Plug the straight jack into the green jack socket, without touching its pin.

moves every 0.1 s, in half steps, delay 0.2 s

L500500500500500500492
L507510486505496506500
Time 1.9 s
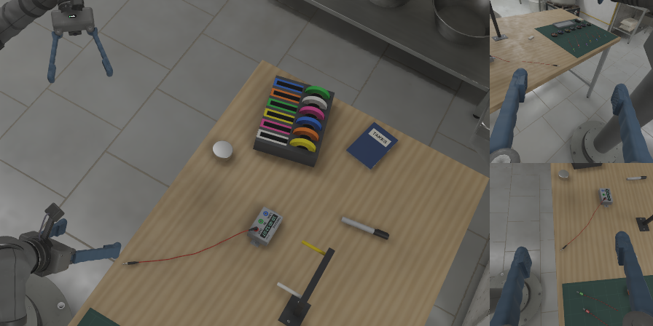C559 R465856413548569554586475455124e432865314 L447867522521535409402502478124e374904579

L518526463513488518483
L527540444520480528500
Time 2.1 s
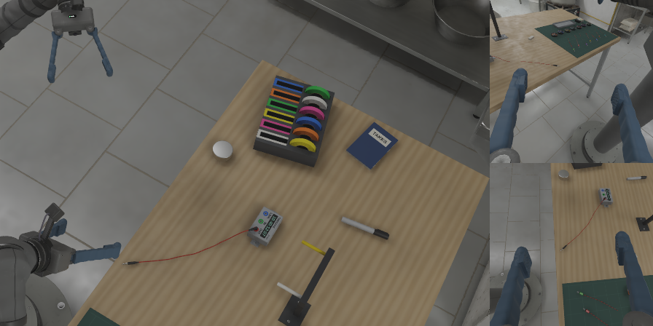C559 R465856413548569554586475455124e432865313 L447867522521535409402502478124e374904579

L532546435522476534489
L534548434523476536500
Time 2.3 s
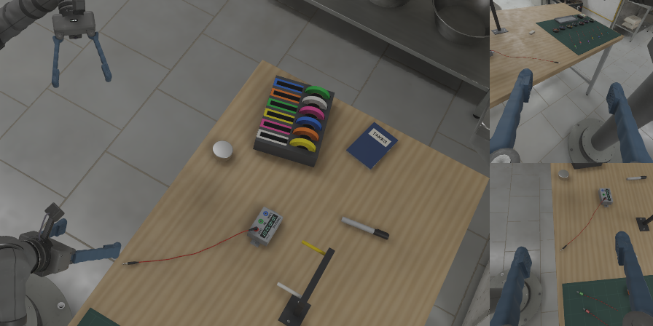C559 R466856413548569554586475455124e432865314 L449870518522542412404496473107e376902579

L534548434523476536491e547466516
L533550432525474535500e558460515
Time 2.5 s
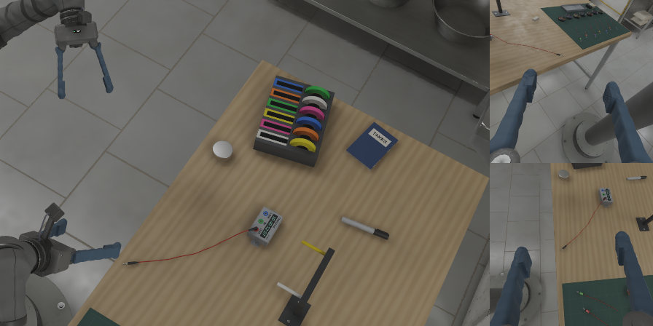C559 R465856413548569554586475455124e432865314 L452874512523550417407488467100e378900581

L533550432525474535492e569458512
L533548432525474535500e581458505
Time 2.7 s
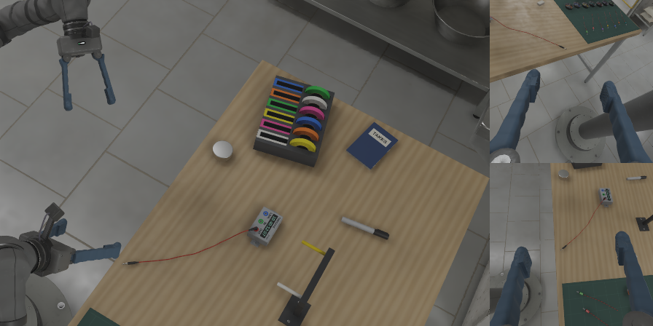C559 R466856413548569554586475455124e432865314 L455878506523558422411481459091e383897582

L534548434523474536492e596462493
L531548433523474536500e607470480
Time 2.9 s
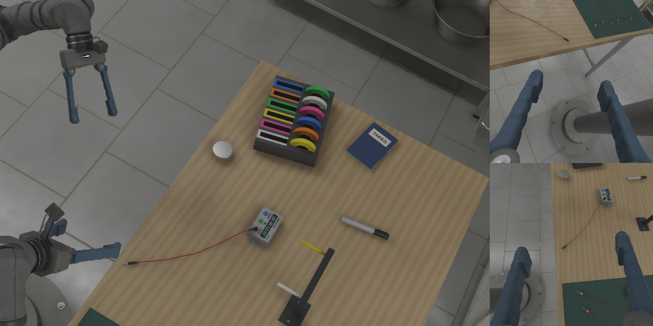C559 R465856413548569554586475455124e432865314 L457883501522566428416475451082e389893583

L533548432523474536492e616478465
L533548432525476535500e619484452
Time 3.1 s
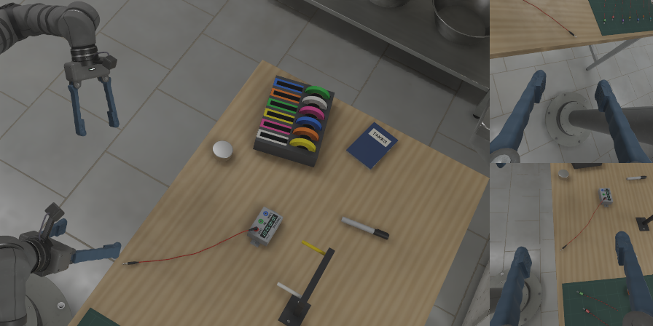C559 R465856413548569554586475455124e432865314 L460887495519573434423470444074e398890582

L533546432525476535491
L530546431525476535500
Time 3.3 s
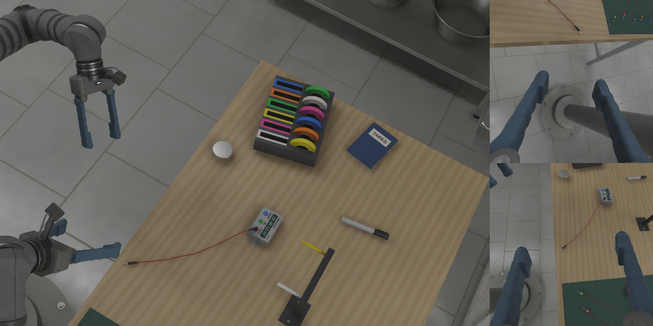C559 R466856413548569554586475455124e432865314 L463891489516579441431466436066e408889578

L530546431525476535492
L528546432525476535500
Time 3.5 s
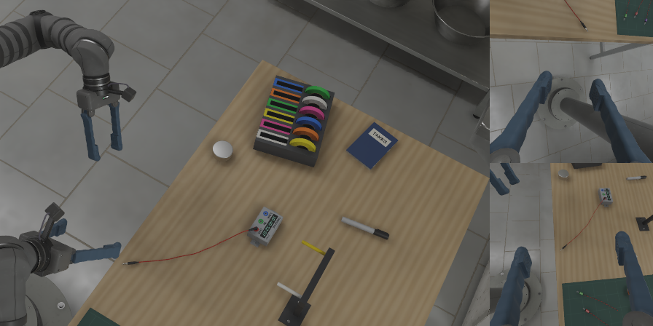C559 R466856413548569554586475455124e432865314 L465895484511584448439464429057e418888573

L531546433525476535492
L528546432525474535500
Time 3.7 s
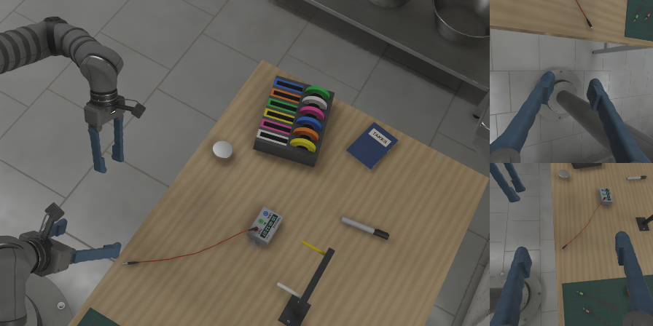C559 R466856413548569554586475455124e432865314 L468899478505589454448463423049e427886567

L530546431525476535492
L528546432525476535500
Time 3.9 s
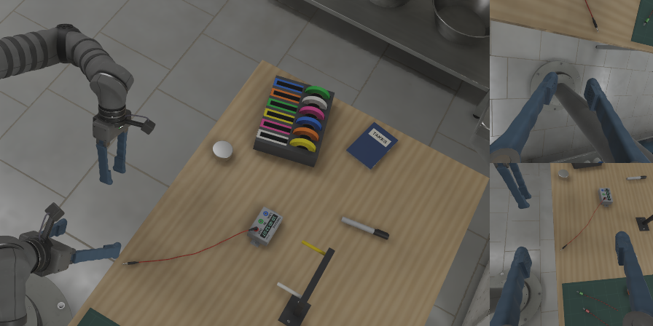C559 R466856413548569554586475455124e432865314 L470903472498592461458464417041e435885560

L528546432525476535495
L528546432525476535500
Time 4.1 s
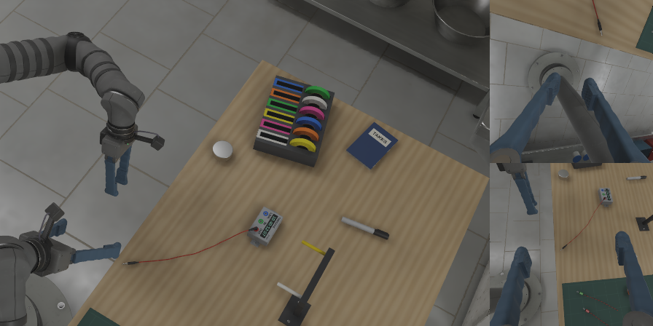C559 R466856413548569554586475455124e432865314 L473907466491594467467466412033e441883552

L528544432525476535500e558472405
L530544431524476533500e553468403
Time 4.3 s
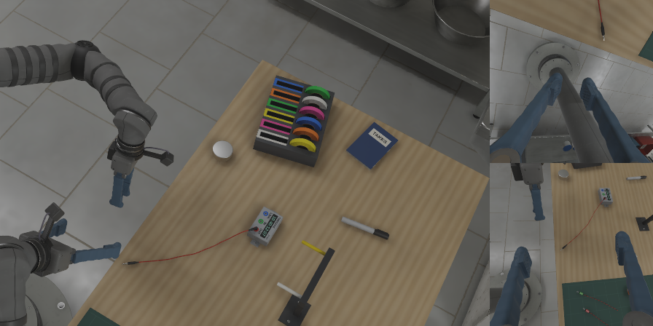C559 R465856413548569554586475455124e432865314 L475910461483595473477470408028e447881544

L530544431524476533500
L530544431524476533500
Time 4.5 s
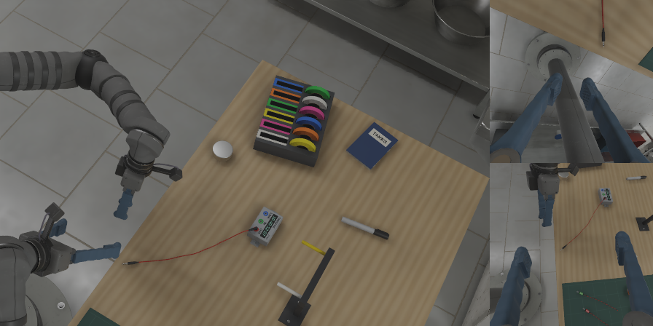C559 R466856413548569554586475455124e432865314 L478914455474594479486475404028e451879536

L530544431524474533500
L528542432524476533500
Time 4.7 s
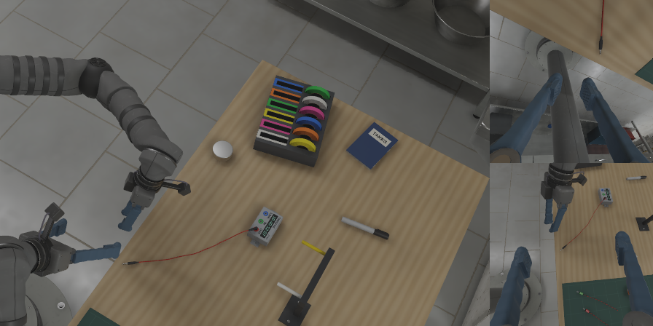C559 R466856413548569554586475455124e432865314 L480918449466593483495481402028e455876526

L527540435521476532500
L524536443520480528500
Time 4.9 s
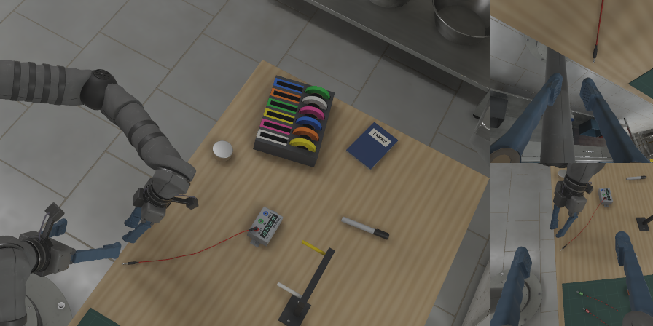C559 R466856413548569554586475455124e432865314 L483922444457590487504488401028e458874516

L520530453516484521500
L514520467511488515500
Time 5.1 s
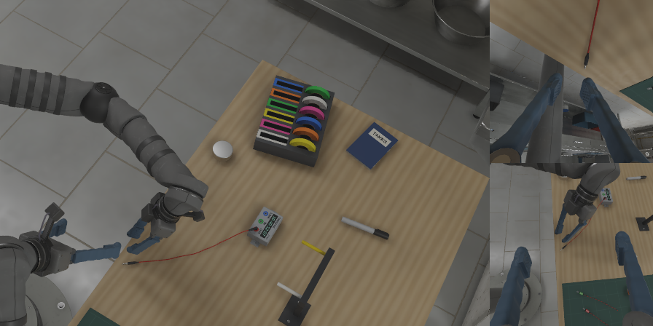C559 R466856413548569554586475455124e432865314 L485925438450586489511494401028e459872505

hold
hold
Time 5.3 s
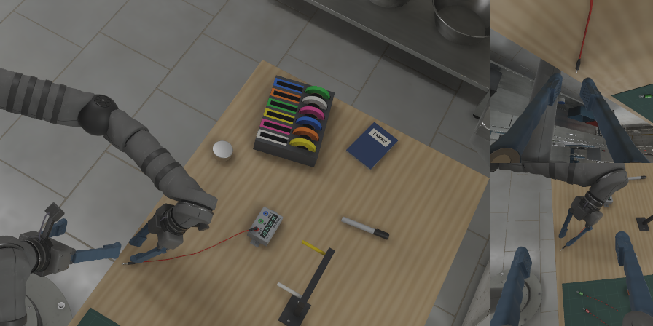C559 R466856413548569554586475455124e432865314 L486927435445583491515499401028e459870496

hold
hold
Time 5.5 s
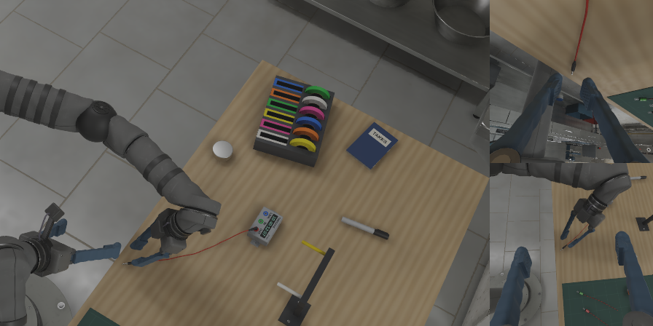C559 R465856413548569554586475455124e432865314 L487927434444583491517500401028e459870494

hold
L497528499500500500488
L497554497500498500500
